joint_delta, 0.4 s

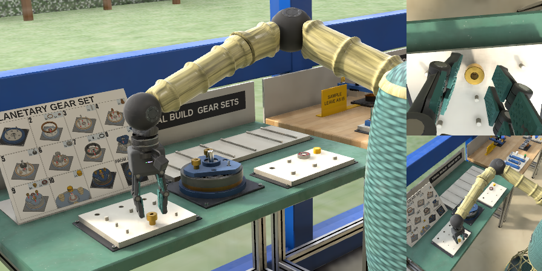R joints 111 13 69 97 -70 -72 113, 692 133 67, 0 0 -100, 59 81 0, 42. Torso joints 560. Camera -224 1076 615, 59 -75 -28, -79 -61 -6

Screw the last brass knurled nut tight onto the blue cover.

R492499493502491510503500
